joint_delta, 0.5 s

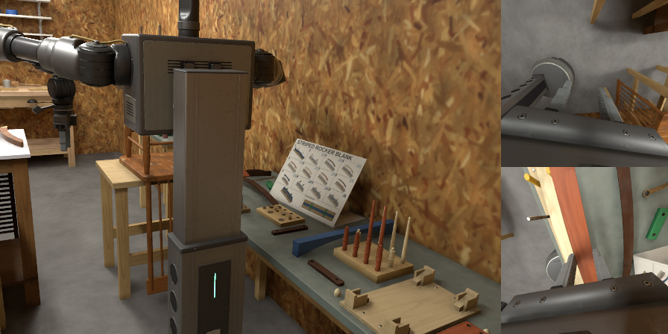R joints 85 44 -107 86 -68 -3 -47, 542 -371 193, 2 0 -100, 0 -100 0, 31. L joints 102 45 -115 119 -72 0 52, 453 311 289, 0 0 -100, 95 -32 0, 48. Torso joints 895. Base. Camera -1185 491 667, 83 -49 -27, -49 -87 5

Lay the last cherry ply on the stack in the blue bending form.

R461487514615518400613469 L500499500500500500501500 B500500500
